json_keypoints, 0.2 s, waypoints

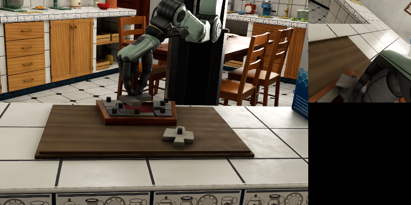R 483 -376 1013, 6 0 -100, 31 -95 2, 1, tips 19 42 149, 21 71 150, 8 54 76, -13 51 67. Base. Camera 1538 -542 1325, -93 20 -31, 19 98 6
{"arm": {"points": [475.9, -376.3, 1133.1, 479.4, -366.2, 1013.1, 485.9, -386.3, 1013.5], "thumb": [19.1, 42.0, 149.1], "index": [21.3, 70.8, 149.9], "middle": [8.2, 53.7, 75.7], "ring": [-13.2, 50.6, 67.5]}, "base": [0.0, 0.0, 0.000]}

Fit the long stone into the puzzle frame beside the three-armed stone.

{"arm": {"points": [432.9, -366.8, 1132.1, 439.1, -358.6, 1012.1, 439.6, -378.5, 1012.4], "thumb": [19.6, 49.2, 147.3], "index": [22.3, 62.8, 147.2], "middle": [8.1, 53.2, 76.2], "ring": [-13.2, 50.4, 67.8]}, "base": [0.2, 0.0, 0.000]}
